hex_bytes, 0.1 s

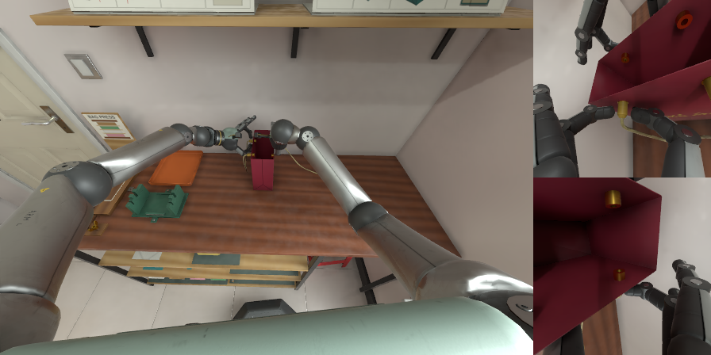R 49 494 633, -1 71 71, 2 -71 71, 5, tips 0 -14 128, 23 78 145, 0 9 131, -23 78 145. L -63 497 637, 79 44 43, -2 72 -69, 20, tips 0 20 128, 23 -99 133, 0 -17 130, -23 -98 133. Base. Camera 667, 0 76 65, 100 0 0

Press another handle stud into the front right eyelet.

7FC806800800800800FFF8008008008008008008008008008008008007ED8017EA800800800C8B800800800800800800800800800800800800800800800
